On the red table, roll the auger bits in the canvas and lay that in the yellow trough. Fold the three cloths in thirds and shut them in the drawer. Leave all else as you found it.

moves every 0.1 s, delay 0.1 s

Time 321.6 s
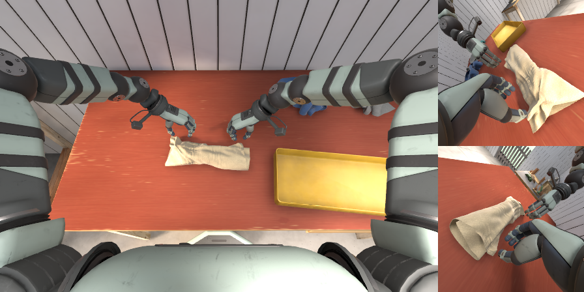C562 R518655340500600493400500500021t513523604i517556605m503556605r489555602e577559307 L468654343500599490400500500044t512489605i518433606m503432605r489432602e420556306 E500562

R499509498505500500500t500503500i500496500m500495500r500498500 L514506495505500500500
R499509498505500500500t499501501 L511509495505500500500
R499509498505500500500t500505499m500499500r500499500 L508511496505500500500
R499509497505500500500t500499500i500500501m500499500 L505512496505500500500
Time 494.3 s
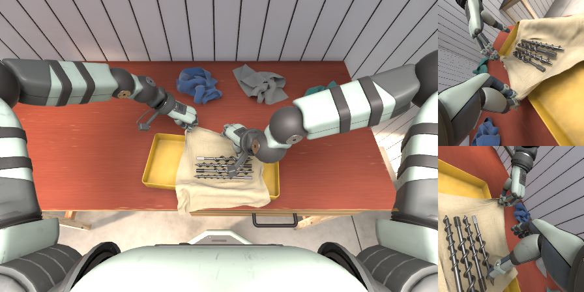C562 R509641322497600505457494590081t513489603i518589604m503589606r489590603e573554307 L474649345500600507400500507000t511466604i518460605m503458606r489462602e414557303 E500562

R490509489498517499500
R490509489498517500500
R490509489498517500500e447499501
R492508489498517499500e448494496
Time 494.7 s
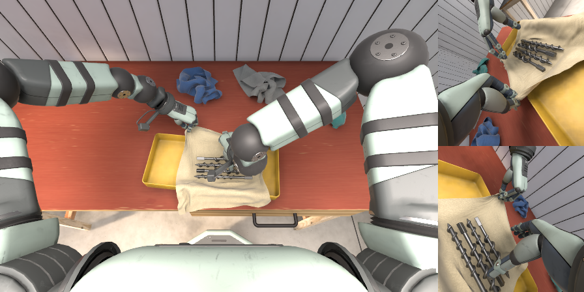C562 R506645318498600502479498598081t513489603i518589604m503589606r489590603e551553310 L474649345500600507400500507000t511466604i518460605m503458606r489462602e414557303 E500562

R493507491499515499500e455492493
R494505493499512500500e468494493
R496504494499508500500e480497495
Re490498497
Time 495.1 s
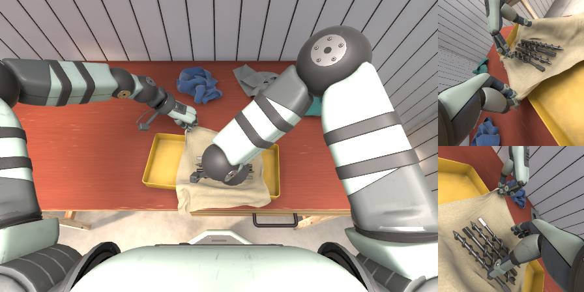C562 R503648316500600500499500600081t513489603i518589604m503589606r489590603e536551307 L474649345500600507400500507000t511466604i518460605m503458606r489462602e414557303 E500562

hold
hold
hold
hold
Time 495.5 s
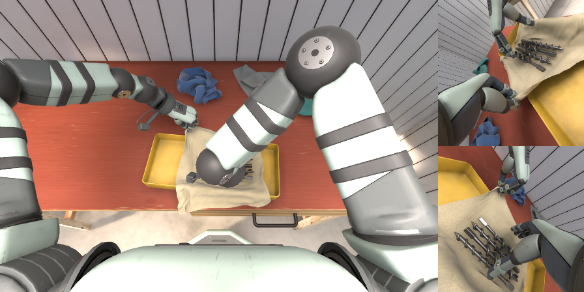C562 R502648315500600500500500600081t513489603i518589604m503589606r489590603e534551306 L474649345500600507400500507000t511466604i518460605m503458606r489462602e414557303 E500562

hold
Rt500499500i500501499
Rt500494498i500507497m500504498r500501499
Rt500487493i500514492m500511493r500507496
Rt499483489i500518488m500517488r500514491
